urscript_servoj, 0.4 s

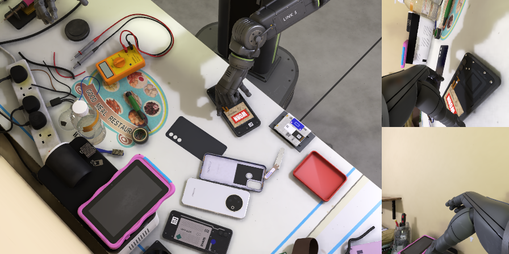R joints 21 74 -27 134 30 -18 90, 477 -157 417, 34 79 -51, 86 -5 51, 81, tips 13 -10 103, 18 89 104, 3 90 105, -11 90 102, -24 88 86. L joints -30 12 -22 120 -34 -51 4, 324 170 30, 21 45 -87, -92 40 -1, 60, tips 12 11 103, 13 -87 104, 5 -36 62, -9 -34 54, -18 -32 49. Torso joints 805. Base. Camera 904 445 1380, -32 -23 -92, -53 85 -3
servoj([0.3711, 1.2958, -0.4756, 2.3472, 0.5185, -0.3158, 1.5767]) # right
rq_move(0) # right
set_thumb([0.013, -0.010, 0.103]) # right
set_index([0.018, 0.089, 0.104]) # right
set_middle([0.003, 0.090, 0.105]) # right
set_ring([-0.011, 0.090, 0.102]) # right
set_little([-0.024, 0.088, 0.086]) # right
servoj([-0.5297, 0.2177, -0.3919, 2.0926, -0.5881, -0.8930, 0.0757]) # left
rq_move(65) # left
set_thumb([0.012, 0.011, 0.103]) # left
set_index([0.013, -0.087, 0.104]) # left
set_middle([0.005, -0.036, 0.062]) # left
set_ring([-0.009, -0.034, 0.054]) # left
set_little([-0.018, -0.032, 0.049]) # left
set_torso([0.805])
set_base([0.000, 0.000, 0.0000])

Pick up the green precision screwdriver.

servoj([0.3722, 1.2963, -0.4762, 2.3476, 0.5195, -0.3165, 1.5763]) # right
servoj([-0.5328, 0.2218, -0.3932, 2.1173, -0.5799, -0.9123, 0.0644]) # left
rq_move(64) # left
set_index([0.013, -0.088, 0.104]) # left
set_middle([0.005, -0.036, 0.061]) # left
set_ring([-0.009, -0.034, 0.056]) # left
set_base([0.000, 0.000, 0.0001])
